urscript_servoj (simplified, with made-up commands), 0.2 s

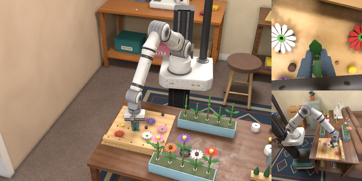R joints 20 46 93 0 41 -28, 607 -202 45, -1 0 -100, 14 -99 0, 14. Torso joints 521. Base. Camera 1943 80 1279, -80 -16 -58, -18 98 -3
servoj([0.3526, 0.8001, 1.6257, -0.0016, 0.7240, -0.4947])
rq_move(222)
set_torso([0.521])
set_base([0.000, 0.000, 0.0000])

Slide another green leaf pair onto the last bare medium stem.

servoj([0.3131, 0.7025, 1.6968, -0.0017, 0.7508, -0.5525])
rq_move(233)
set_base([0.000, 0.000, -0.0004])
